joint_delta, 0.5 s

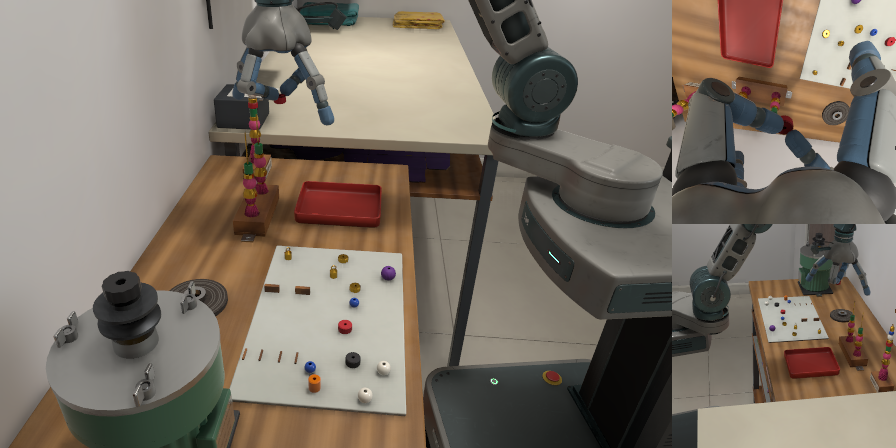R joints 53 -50 25 73 -9 83 -41, 585 -142 253, -2 2 -100, 70 72 0, 11, tips 0 -14 127, 102 0 153, 0 15 127, -103 0 153. Torso joints 521. Base. Camera 571 719 555, -8 -84 -53, -100 9 1

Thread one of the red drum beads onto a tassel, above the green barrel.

R471648631373501495488489t500501499i500500500m500498498r501500500 B500500500
